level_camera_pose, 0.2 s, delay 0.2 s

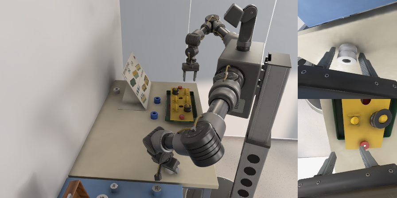R 291 709 1533, 0 100 -1, -100 0 -8, 62. L 101 819 795, 29 86 41, -82 0 57, 62. Base. Camera 838, 0 49 87, 100 0 0
R573677633500600499400500492062 L525705449529586541418500557062 B500500500

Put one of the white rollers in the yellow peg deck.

L525705449528586541418500557006
